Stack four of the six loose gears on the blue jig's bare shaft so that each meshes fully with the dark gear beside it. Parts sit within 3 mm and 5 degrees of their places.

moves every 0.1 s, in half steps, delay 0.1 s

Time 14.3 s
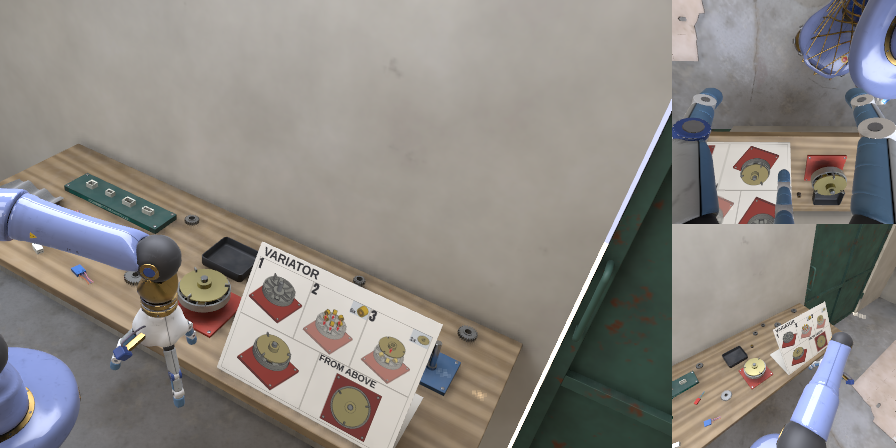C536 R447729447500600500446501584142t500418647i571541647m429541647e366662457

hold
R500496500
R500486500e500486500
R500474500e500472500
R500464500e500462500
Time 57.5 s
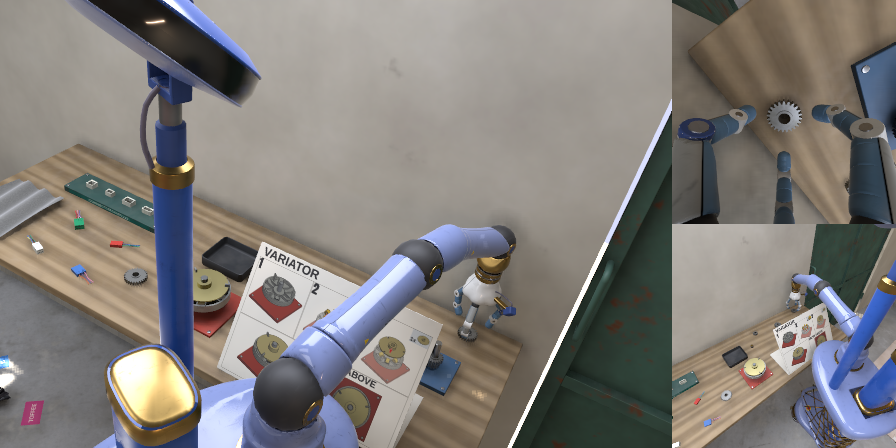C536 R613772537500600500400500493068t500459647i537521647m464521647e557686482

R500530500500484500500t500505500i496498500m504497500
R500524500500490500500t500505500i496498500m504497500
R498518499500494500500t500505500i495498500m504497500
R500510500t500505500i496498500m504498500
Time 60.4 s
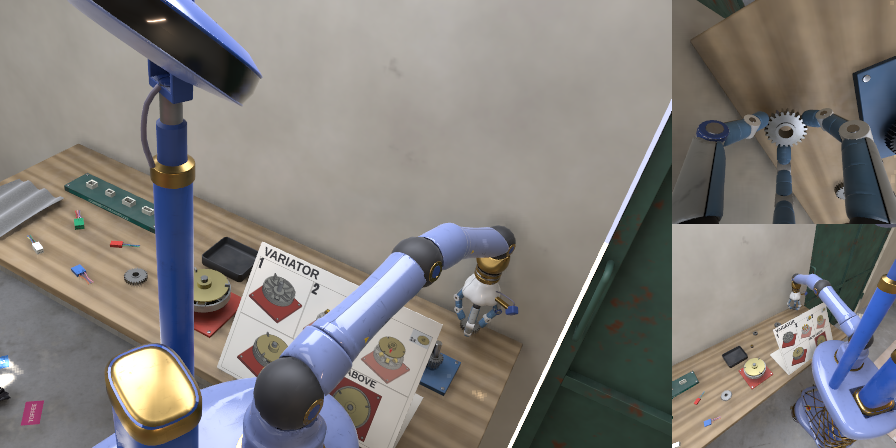C536 R612765535501600500401501487043t500472646i527516647m475514646e554677481

R455424449499534502500
R443442435499544502500
R438456426497550500500
R433464423496554502500
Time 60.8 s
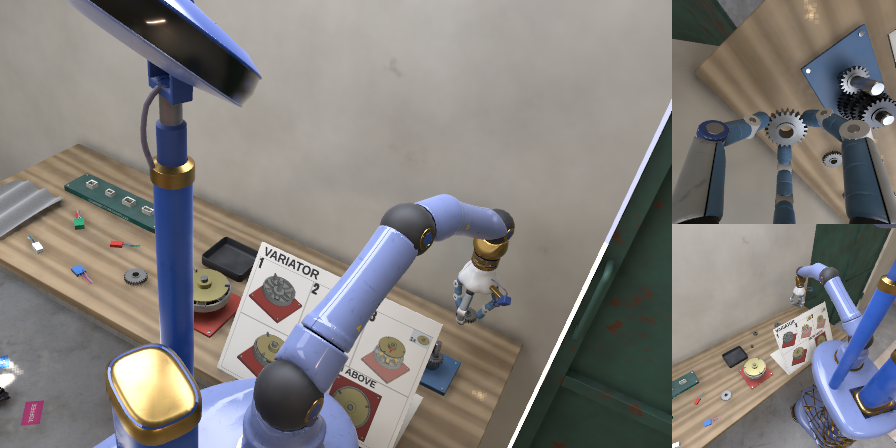C536 R601751523501600501401500516043t500472646i528516647m476515646e542654473

R436478425496552502500
R441498431496546502500e451452476
R457514451496534502500i481490492
R478526476497518500500
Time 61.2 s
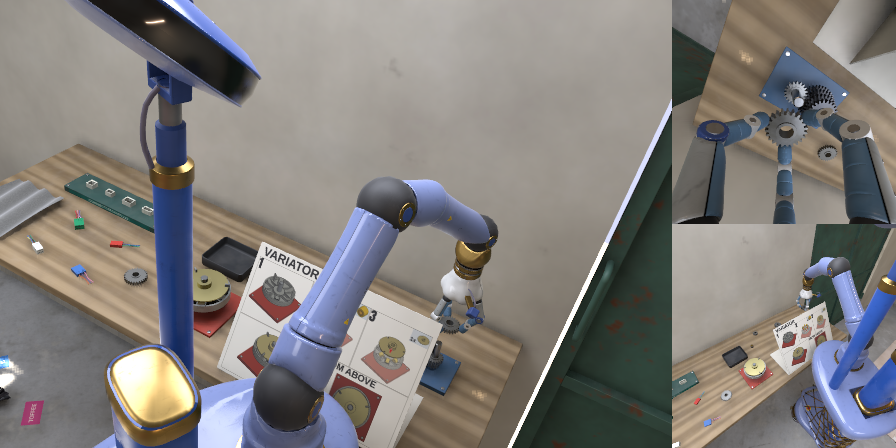C536 R588748508500600499413500550043t500472646i528516647m476515646e532642467

R496524492
R500512497499502502500
hold
hold
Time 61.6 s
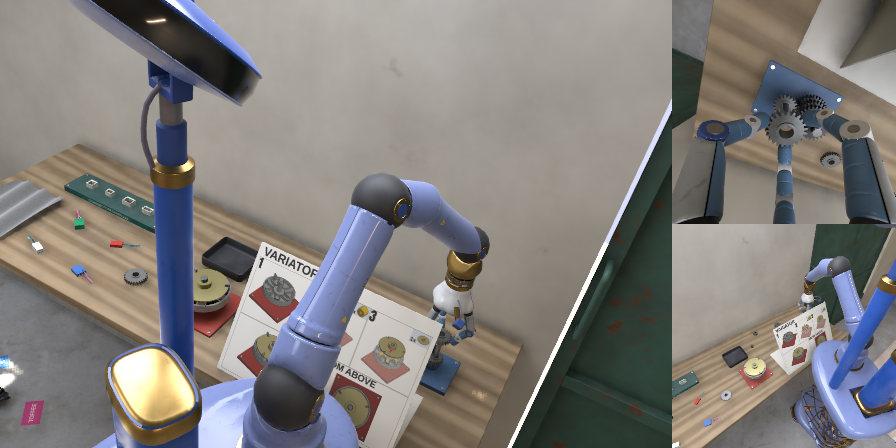C536 R587752506500600498416500554043t500472646i528516647m476515646e532643467

hold
hold
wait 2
R502506501
R503512500500502500500
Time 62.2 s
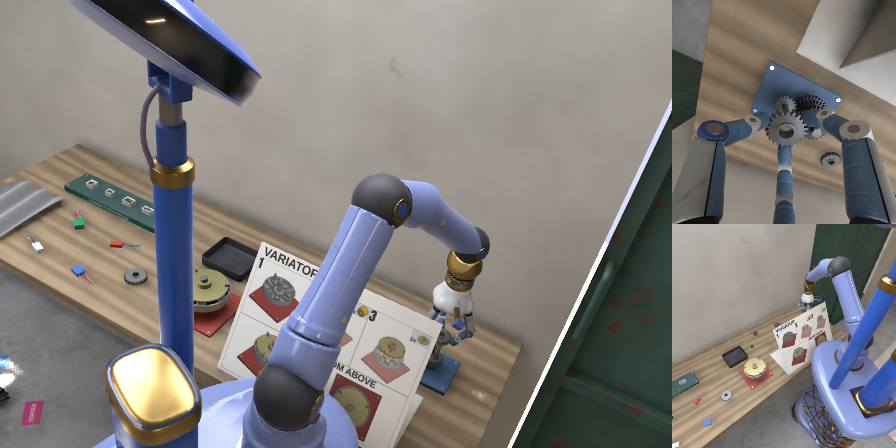C536 R587752506499600498416501554043t500472646i528516647m476515646e533643468

R503512500i480490492m516495495
R500510500500502500500
R500510500
R498512499
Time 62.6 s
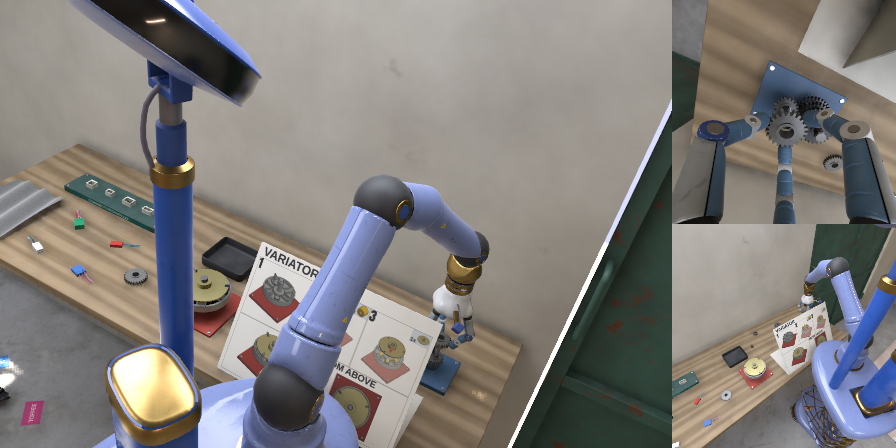C536 R587755506499600498417501556043t500473646i527517647m476516646e534645469

R500518500
R500522500
R500522500
R500522500
